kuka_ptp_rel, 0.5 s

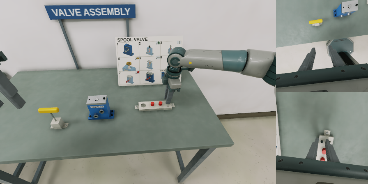R joints 91 41 -99 101 -91 81 -28, 612 -221 35, 0 0 -100, -100 2 0, 25. L joints 113 64 -78 128 -61 108 -111, 406 322 297, 0 0 -100, -2 -100 0, 48. Torso joints 681. Camera 137 -8 561, 72 -7 -69, -10 -99 0

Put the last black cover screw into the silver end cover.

R: PTP_REL {A1 0.17, A2 -0.05, A3 0.02, A4 0.31, A5 -0.22, A6 0.10, A7 0.76}
R: GRIP(0.2)
L: PTP_REL {A1 -0.02, A2 -0.02, A3 -0.01, A4 -0.05, A5 -0.02, A6 0.01, A7 -0.03}
